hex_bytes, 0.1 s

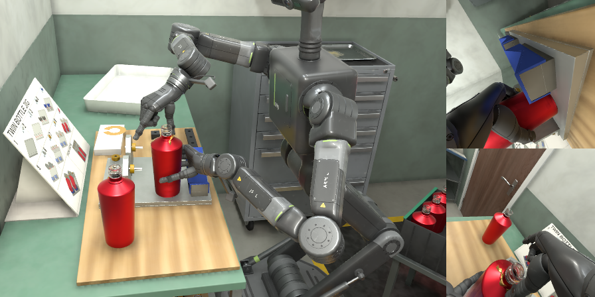R -160 536 1094, -16 98 -13, -73 -20 -65, 73, tips 12 -14 121, 15 106 124, 6 44 74, -10 40 66, -22 39 59. L -137 664 1116, -95 30 -7, 7 -3 -100, 70, tips 17 -3 125, 20 -91 128, 4 -85 126, -13 -86 122, -28 -98 106. Base. Camera 762, 2 46 89, 100 -5 0

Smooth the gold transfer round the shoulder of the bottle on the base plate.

82980780480080080065F7F38098098008008008008008008008008008008008008008008008008008006E27EE8057F38028188008008008008008008007F87E57EC800800800
